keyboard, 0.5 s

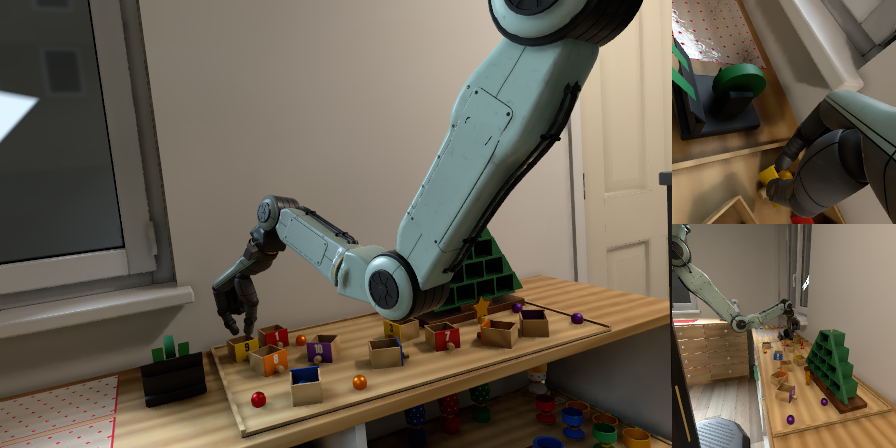R -231 299 963, 3 100 1, -90 3 43, 4, tips 19 40 148, 21 73 151, 8 52 89, -13 48 80. Base. Camera 391, -1 10 99, 100 10 0

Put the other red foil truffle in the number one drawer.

> d38 f6 s113 i1 e20
